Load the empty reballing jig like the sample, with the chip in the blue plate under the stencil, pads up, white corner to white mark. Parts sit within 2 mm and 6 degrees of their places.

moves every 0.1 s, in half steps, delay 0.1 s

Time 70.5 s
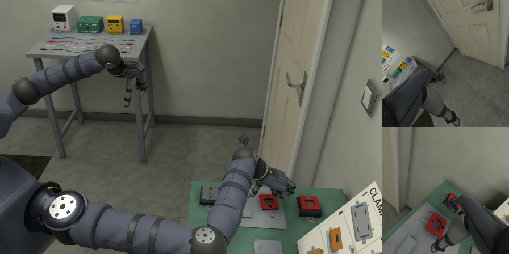C536 R564715456502599514600497509096t515489623i523605625m506605626r490540566l479539559e507670372 L451669531500600500460500409096t515512623i521394624m504394625r487393622l472396602e366652510

R500504500t500516501i500487501m500488500
R499508502t500512500i500489499m500487500
R499510502i500497499m500494500
R500510500i500496500m500495500
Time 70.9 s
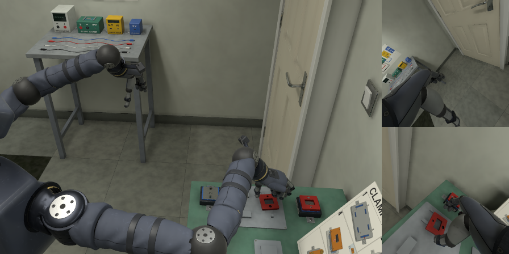C536 R564716457502599514600497509068t515506624i523590625m506589625r490540566l479539559e507670372 L451669531500600500460500409096t515512623i521394624m504394625r487393622l472396602e366652510

R500512500500502500500i500497500m500498500
R500514500
R500514503
R500512503
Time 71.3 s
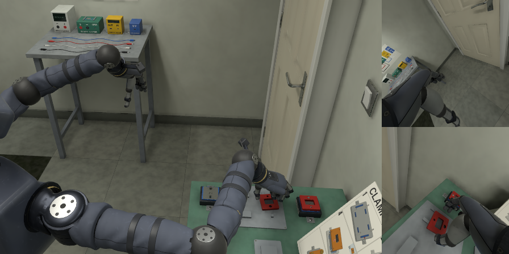C536 R565719457502599514600497508065t515507624i523587625m506587625r490540566l479539559e507670373 L451669531500600500460500409096t515512623i521394624m504394625r487393622l472396602e366652510

R500512500
R500514500
R500516500500502500500
R499516502
